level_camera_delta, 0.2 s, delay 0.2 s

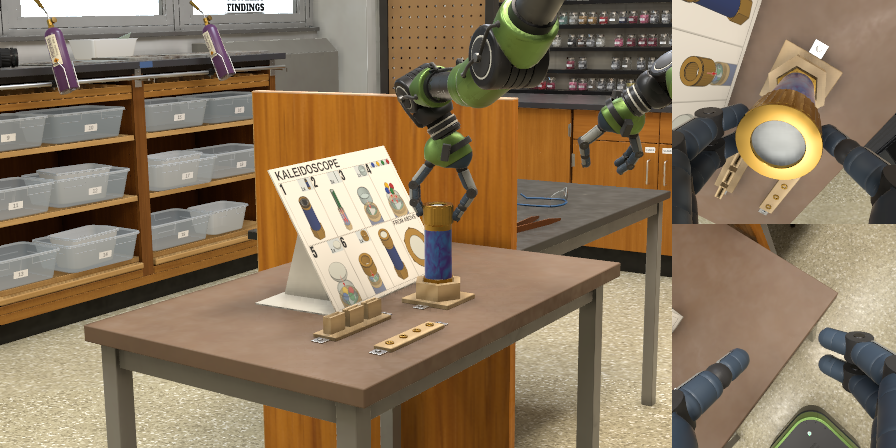R 536 297 2148, -16 84 52, 99 12 10, 53, tips 0 -36 145, 12 34 146, -12 34 146. L 189 363 2007, -15 99 4, 96 15 -24, 52, tips 0 34 145, 12 -34 146, -12 -34 147. Base. Camera 540, 0 19 98, 100 2 0

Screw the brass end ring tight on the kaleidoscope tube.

R500500500500500500501t500500500i500500500m500500500 L499500499500615500485t500484496i500514497m500514498 B500500500
